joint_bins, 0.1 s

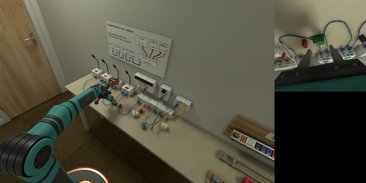R joints -39 -5 118 -25 38 42, 593 354 81, 56 12 -82, -22 98 0, 59. Base. Camera 180 -367 880, 53 54 -65, 74 -67 5

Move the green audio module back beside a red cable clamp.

126 124 124 130 136 126 137 128 128 128
